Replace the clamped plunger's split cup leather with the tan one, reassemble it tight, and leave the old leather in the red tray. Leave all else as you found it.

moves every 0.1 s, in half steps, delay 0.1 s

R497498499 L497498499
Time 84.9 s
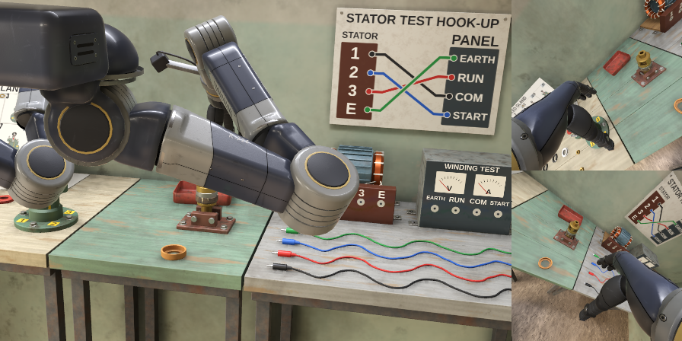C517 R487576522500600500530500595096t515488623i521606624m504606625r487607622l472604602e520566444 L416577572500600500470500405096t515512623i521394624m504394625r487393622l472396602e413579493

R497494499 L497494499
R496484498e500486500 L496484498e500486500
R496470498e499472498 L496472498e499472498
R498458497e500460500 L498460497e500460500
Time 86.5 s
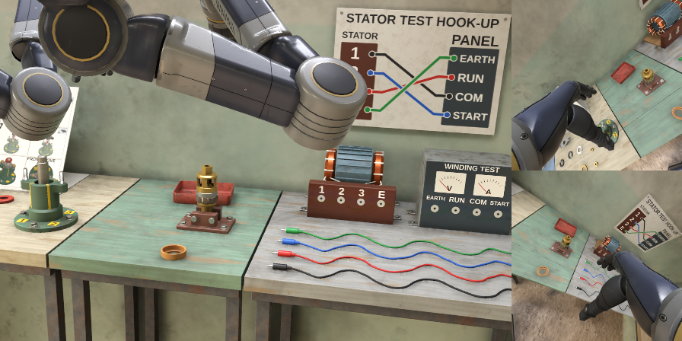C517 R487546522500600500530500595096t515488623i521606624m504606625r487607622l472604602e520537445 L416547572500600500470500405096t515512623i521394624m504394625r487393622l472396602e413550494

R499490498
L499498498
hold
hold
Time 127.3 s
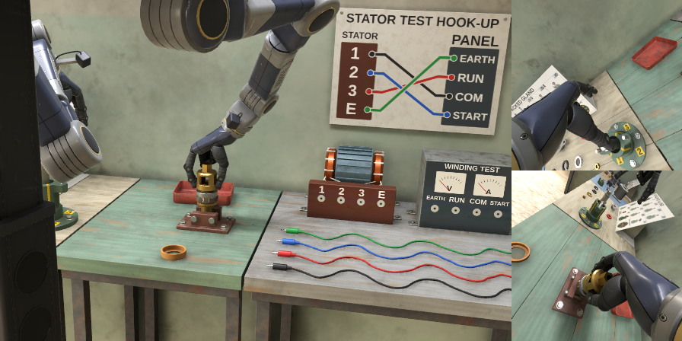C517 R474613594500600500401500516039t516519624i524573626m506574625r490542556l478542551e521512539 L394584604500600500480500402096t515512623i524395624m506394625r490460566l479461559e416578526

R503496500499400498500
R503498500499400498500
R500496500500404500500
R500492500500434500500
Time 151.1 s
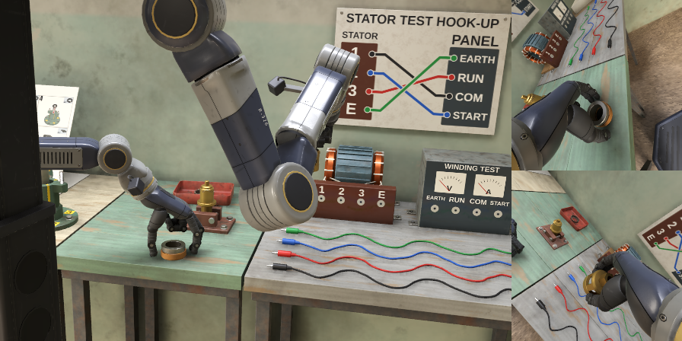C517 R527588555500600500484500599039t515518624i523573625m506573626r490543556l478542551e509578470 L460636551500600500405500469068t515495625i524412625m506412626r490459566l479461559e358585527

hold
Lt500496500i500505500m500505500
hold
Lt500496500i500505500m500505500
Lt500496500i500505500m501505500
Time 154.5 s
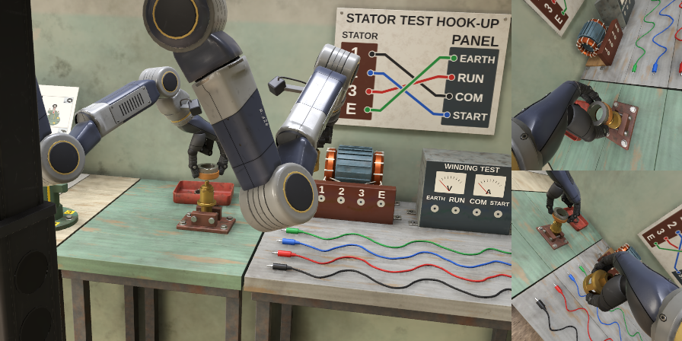C517 R527588555500600500484500599039t515519624i524573625m506573626r490543556l478542551e509578470 L474606595500600500419500441046t515486624i524425625m506426626r490457556l478458551e408582524

hold
L497498500
L497504500
Rt504534489 L497514503
L497524503
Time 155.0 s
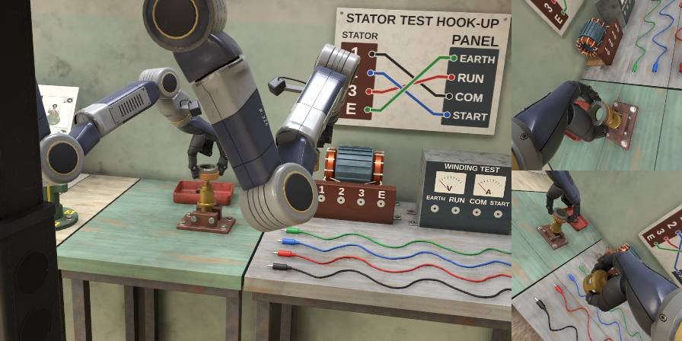C517 R527588555500600500484500599039t515519624i524573625m506573626r490543556l478542551e509578470 L474607595500600500419500441046t515486624i524425625m506426626r490457556l478458551e407582524

L496526501
L496526501
L496526498
L497526497
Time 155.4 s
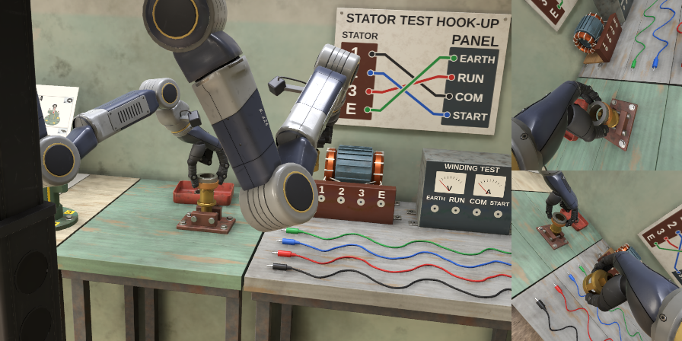C517 R527588555500600500484500599039t516519624i524573625m506573626r490543556l478542551e509578470 L474612596500600500419500441046t515486624i524425625m506426626r490457556l478458551e405583524

L497532500
L497526500t500480497m500508497
L497520500
L497512500
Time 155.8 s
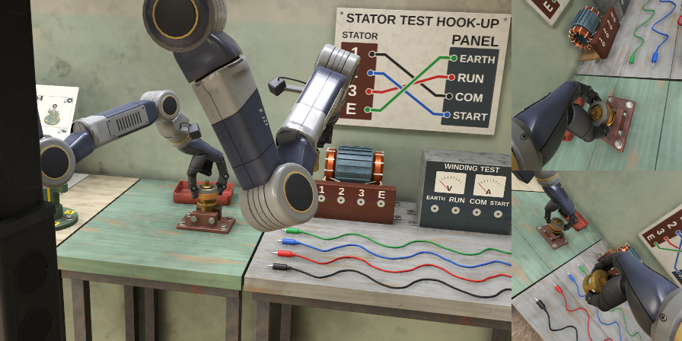C517 R527588555500600500484500599039t516519624i524573625m506573626r490543556l478542551e509578470 L474619595500600500419500441046t515486624i524425625m506426626r490457556l478458551e403584524

L497504500
hold
hold
L497502500500498500500t500486498i499506499m500506499
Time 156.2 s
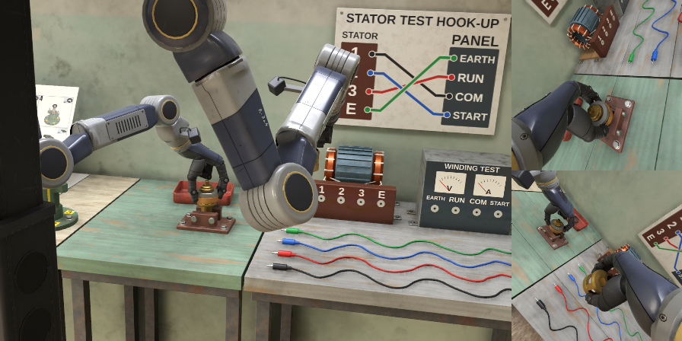C517 R527588555500600500484500599039t516519624i524573625m506573626r490543556l478542551e509578470 L474620595500600500419500441046t515486624i524425625m506426625r490457556l478458551e402584524

L497502500500496500500t500495500i500502500m500502500
Lt500501500i500499500m500499500
Lt500502500i500498500m500498500
Lt500503500i500496500m500497500
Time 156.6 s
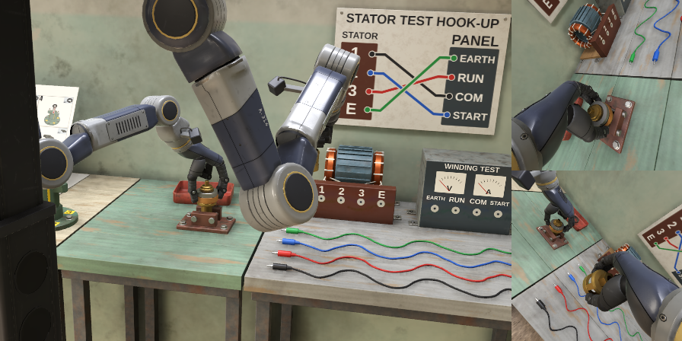C517 R527588555500600500484500599039t516519624i524573625m506573626r490543556l478542551e509578470 L474620595500600500420500440049t515488624i524424626m506425625r490457556l478458551e402584523

L497496500t500504500i500496500m500496500
L496480498t500509500i500488500m500488500r500501502l501502502
L497462497t500505500i500490500r500502506l501503503e517494496
L497442497r500501504l500502505
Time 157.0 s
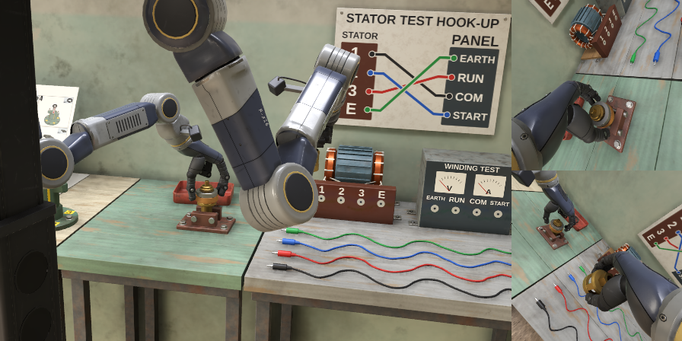C517 R527588555500600500484500599039t516519624i524573625m506573626r490543556l478542551e509578470 L474618596500600500420500440063t515495624i524416626m506417626r490458557l479459552e403584524

L497424497500498500500r500501503
L486414501500496500500r500500502l500500502
L468414502500494500500t500499500l501500502
L438436506500486500500r500500502
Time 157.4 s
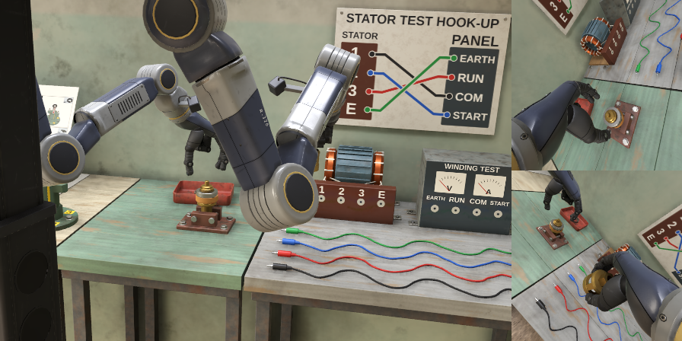C517 R527588555500600500484500599039t516519624i524573625m506573626r490543556l478542551e509578470 L471599596501600501422501437068t515495624i524412626m506412625r490459562l478461556e409581524

R493498501500498500500 L411462507498478501500r500500502l501500502
R482500509500488500500 L399478509498474501500r500500502
R466502522500476500500 L398482510500474500500r500500502l500500502e465512492
R449506536500460500500 L398486510500474500500e467510494
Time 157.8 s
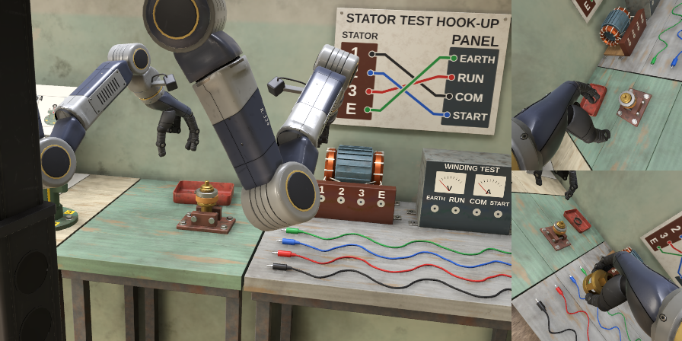C517 R525588557500600500478500598039t516519624i524573625m506573626r490543556l478542551e510578471 L453593598500600501433501425068t515495624i524412626m506412625r490459564l479461558e404583524

R434508545500448500500 L399486509498474501500e466510496
R425510553502440499500 L398486510498476501500r500501501e469508499
R417512559502434499500 L398486510500476500500e472508500
R414512562500432500500 L399486509500474500500e476506502
